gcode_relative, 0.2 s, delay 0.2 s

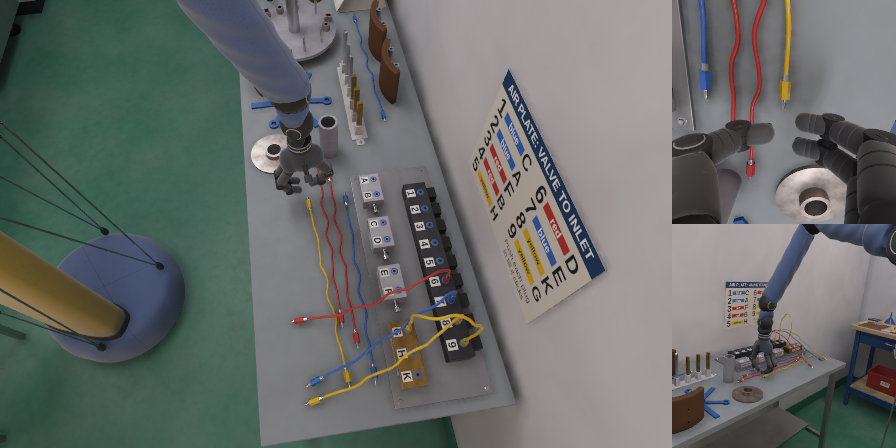R 232 -857 45, 1 1 -100, -41 91 0, 20, tips 0 -22 159, 15 21 160, -15 21 160. Base. Camera -386 -1089 1041, 46 11 -88, 20 -98 -1

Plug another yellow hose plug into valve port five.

G91 G1 X-15.9 Y-7.8 Z-7.6 A0.0 B0.0 C0.0 S20.0
